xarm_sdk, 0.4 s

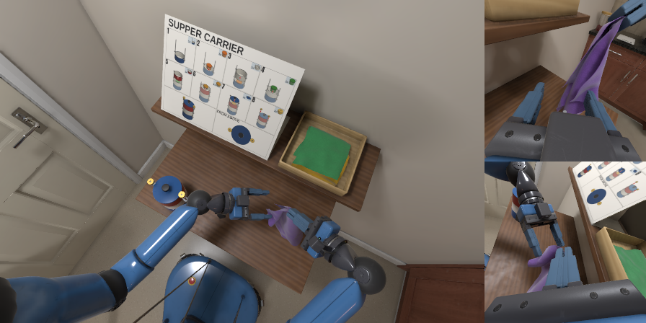R 482 -130 363, 35 81 -47, 81 0 59, 2. L 497 -48 255, 48 -81 -33, -86 -51 0, 70. Base. Camera 293 -51 1037, 36 17 -92, 47 -88 2
right.set_servo_cartesian([481.5, -129.9, 363.4, 128.8, -40.8, 129.1])
right.set_gripper_position(19)
left.set_servo_cartesian([497.0, -48.2, 255.1, 179.2, -70.7, -58.4])
left.set_gripper_position(636)
base.move(0.0, 0.0, 0.0)

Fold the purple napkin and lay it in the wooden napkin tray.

right.set_servo_cartesian([481.6, -129.9, 363.4, 128.8, -40.8, 129.1])
right.set_gripper_position(27)
left.set_servo_cartesian([499.6, -52.4, 253.1, 178.8, -73.1, -64.3])
left.set_gripper_position(609)
base.move(0.1, 0.0, 0.0)
